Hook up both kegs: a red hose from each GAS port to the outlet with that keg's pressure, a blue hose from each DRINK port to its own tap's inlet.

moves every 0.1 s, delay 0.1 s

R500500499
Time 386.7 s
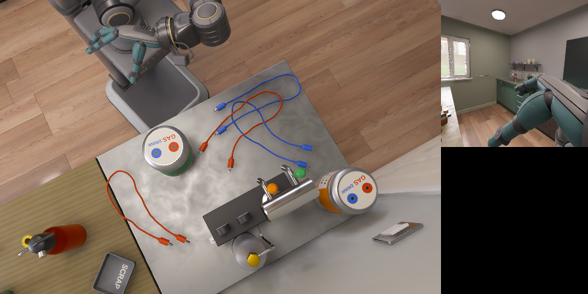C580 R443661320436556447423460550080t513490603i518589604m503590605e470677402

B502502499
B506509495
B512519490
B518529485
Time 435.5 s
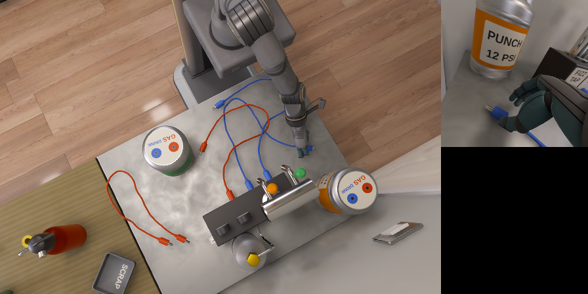C580 R568777297540591487486492401031t513518604i517561605m503561605e514671349

R499516499t500505500i500495500m500496500
R500512499t500505500i500495500
R500508500t500505500i500495500m500496500
R500505500t500504500i500495500m500496500
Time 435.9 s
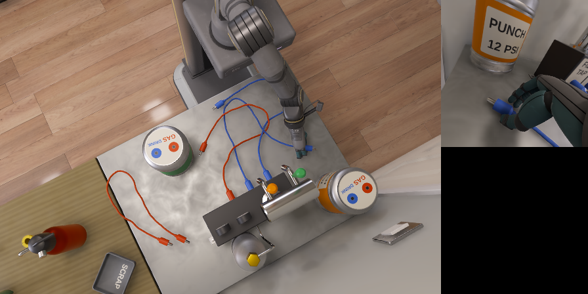C580 R568782297540591487486492401023t513522604i517557605m503558605e515676345

Rt500504500i500495500m500496500
R499502500500500499500t500499500m500496500
Ri500500499m500496501
Rm500496501
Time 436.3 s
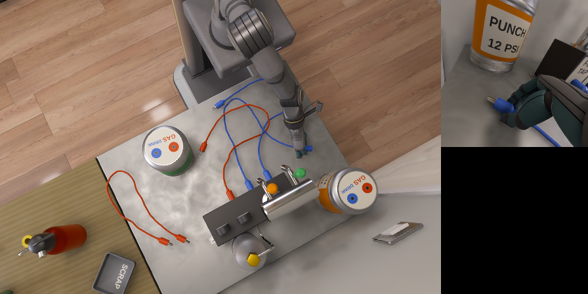C580 R568783297540590486486491401017t513523605i517553606m503554605e515676344

Ri500501500m500496501
R501502501m500495500
Ri500501501m500494500
Ri500501500m500494500
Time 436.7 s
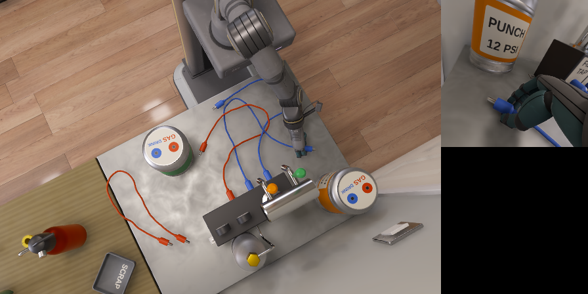C580 R568783296541590486486491401017t513523605i517554606m503550605e514676344

Rm500494500
Rt500505499i500496499m500499499
Rt501512497i500491498m500498498
Rt501519494i500488496m500496497
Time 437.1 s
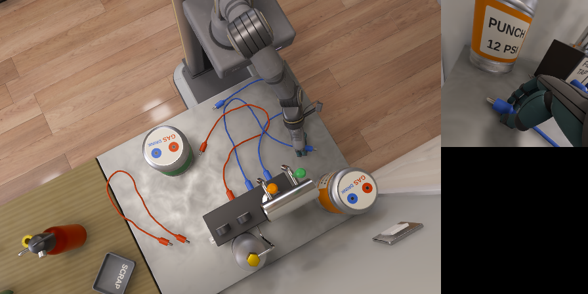C580 R568783296541590486486491401015t513523604i518553605m503548605e514676344

R500495501i500489496m500494497
R500482501500500500500i499489496
R503468498497498501500t502516495
R508458493491494503500t502511497i499493498m501496499
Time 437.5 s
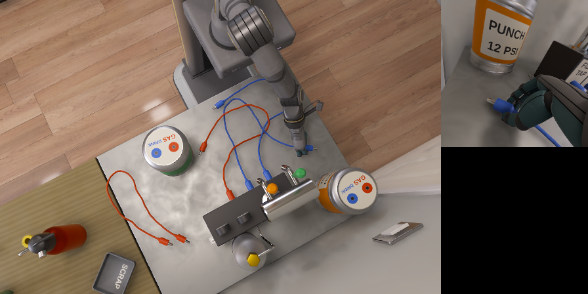C580 R568780297541590486486491401012t512525604i518552605m503548605e514675345

R513455490486490505500
R516456487483487506500e500484519
R517456487482486506500t501511497e498487517
R517456486482485507500
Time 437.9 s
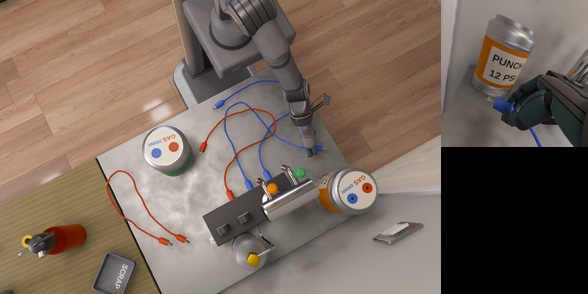C580 R572766293538590477498476403012t513525604i518552605m504548605e515668353

R516456487483485507500
R516455487484484508500
R516455486485484509500
R515454486486483510500
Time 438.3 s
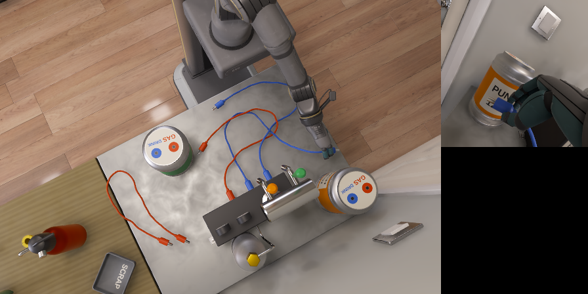C580 R578751289535587466517458411012t513525604i518552605m504548605e514664359

R515455485488483512500
R514456484489483513500
R514458481491484515500
R514462478492485516500
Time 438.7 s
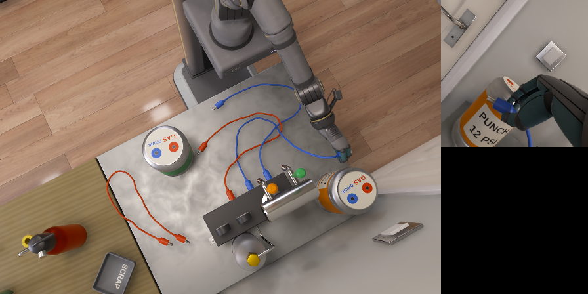C580 R583736283530587460540451423012t513525604i518552605m504548605e514660365

R513468475493485517500
R512474472494486518500
R510479470494488519500
R509483470494489520500t501513496i500491497m500495498
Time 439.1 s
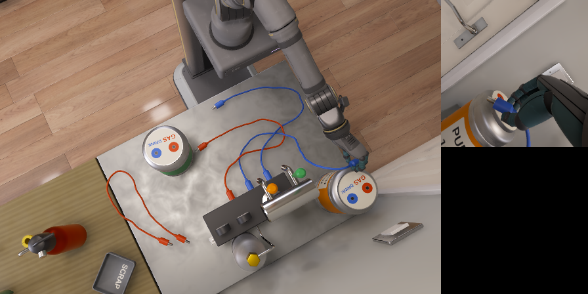C580 R586727276521588458559454434012t513525604i518552605m504548605e515660365

R508486472493491520500t501515495i500490496m500495497
R506489474492493521500t502516495i499489496m500494497
R505491477490496521500
R505492480489498522500
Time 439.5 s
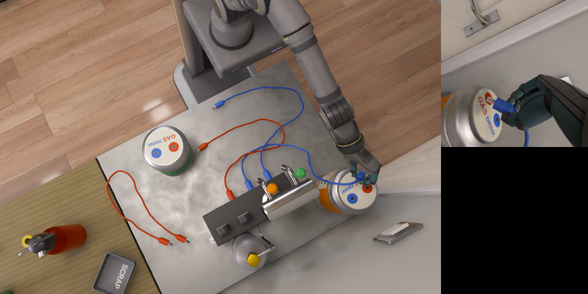C580 R589721265503588452577468445012t513525604i518552605m504547605e524663363

R504493482488500521500m500495498
R503494484488501521500
R502495486487502521500
R501496489487503520500t501514495i500491497m500496498
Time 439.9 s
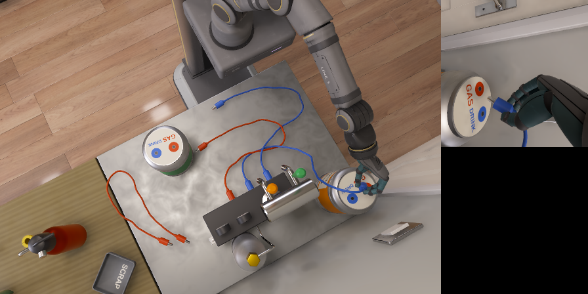C580 R589719260485580442584479449012t514525604i517552605m504547605e535667364

R501498491486503520500t501516495i500490497
R501499492486504519500t500514496i500491497
R500502493485504519500t500515495i500490497
R500505494485504518500t501516495i499489496
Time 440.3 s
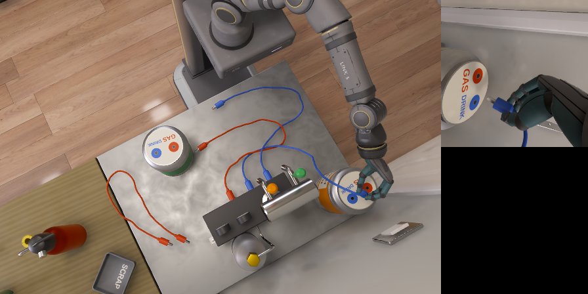C580 R589718256464563431585493448012t513525604i518552605m503547605e547673368

R500510496487503515500
R500518498491502510500t501514496i499491497
R499520499t500511497i500492498m500497499
R498515499
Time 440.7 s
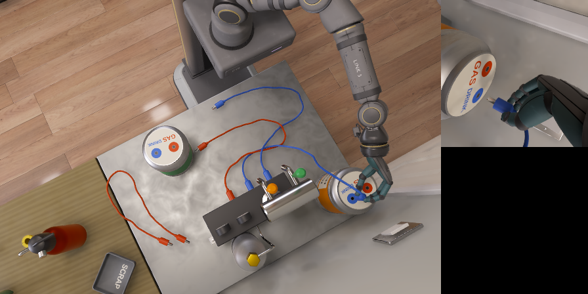C580 R589721255453547426584499446012t513525604i517552605m503547605e557682373

R498507499
hold
hold
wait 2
R499500500
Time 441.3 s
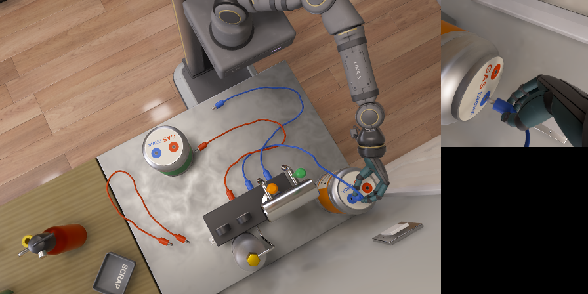C580 R589724255452545425584499446012t513525604i518552605m503547605e560685374

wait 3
R498500499499500500500
R498500498498500498500
R497501497
R498503498498500498500
R498504499
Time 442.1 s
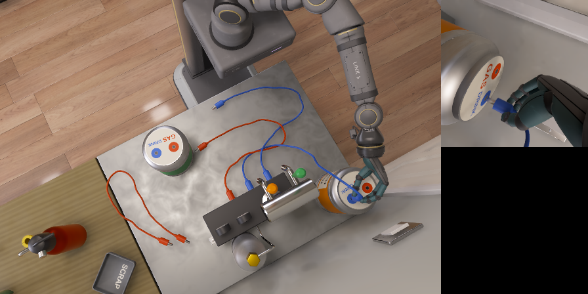C580 R589725254452545424584498446012t513525604i518552605m503547605e560686374

R499506500
R499506500
R500506499
R499505499
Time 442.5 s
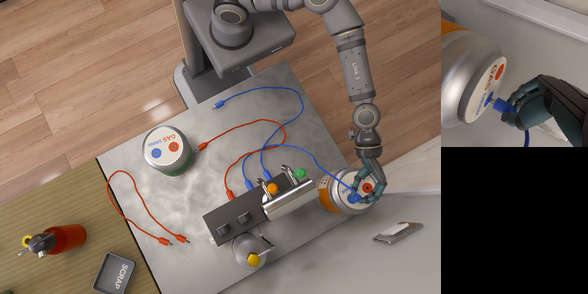C580 R589726254453544424584496446012t513525604i518552605m503547605e562688375

Rt501512497i499491497m501496498
Rt502514496
Rt503516495i499489496m501495497
hold
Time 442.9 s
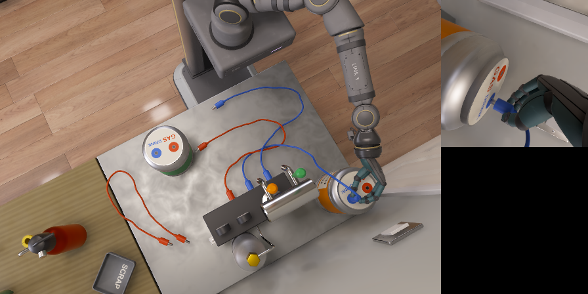C580 R589727254453544424584496446012t512525604i517552605m503548605e562688375

hold
R499504499t503526489i500483492m500492496
R499506499t505536481i500476488m501488494
R499508499t505536480i499475487
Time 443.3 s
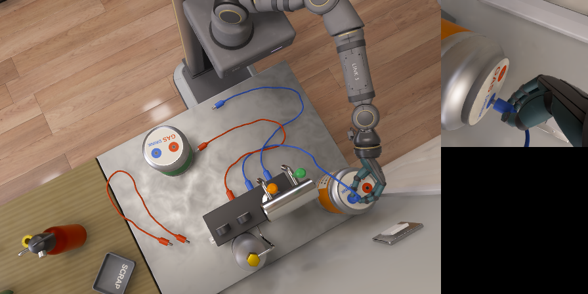C580 R589727254453544424584496446012t512525604i517552605m504547605e562688375

R498509499t506537480i499474487m501486493
R498510500
R497511500t506536480
R497512499t507538479i498473487m502485492
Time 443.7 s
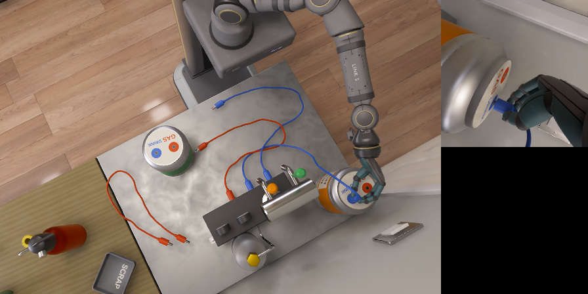C580 R589729254453544423584496446010t511527604i518551605m502548605e563690375

R497512498
R497512498
R497509499
hold
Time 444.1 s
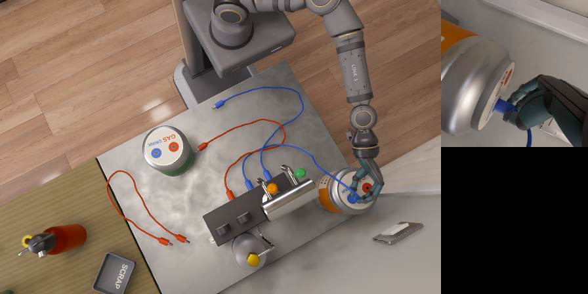C580 R589730254453544423584495446010t510527604i518552605m501547605e563691375

Ri498472486m504484492
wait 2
R498508498t507535482i498474488m504486493
R498507498t505519493i499487495m503495497
R498505498t503499500i500502499m502507499
R498503498t502492501i500508500m501510500
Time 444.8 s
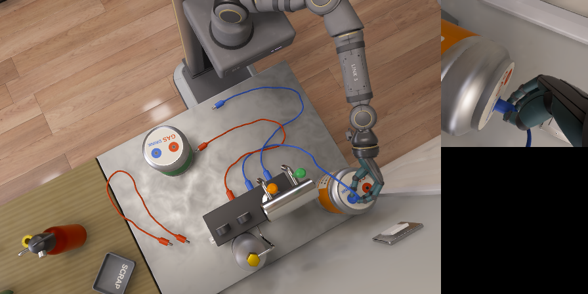C580 R589730254454544423584495446010t510527604i518552606m502548606e564691375

R499500498t503491501i500508500m500512500
R500497498t502491501i500507500m501511500
Rt501497500i500502500m501505500
R499497499m501500500
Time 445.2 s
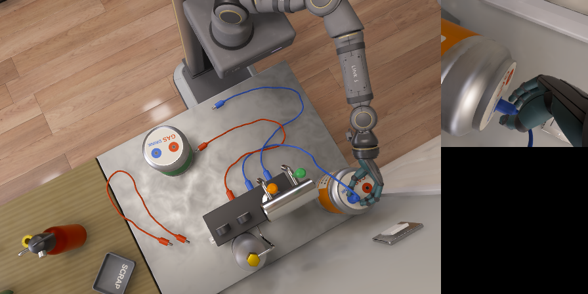C580 R589730254453544424584496446029t513519605i518560605m503560605e563690375

Rt500501500i500498500
R499499499i500499500m500498500
hold
hold
R506499511t499499500i500501500m500501500
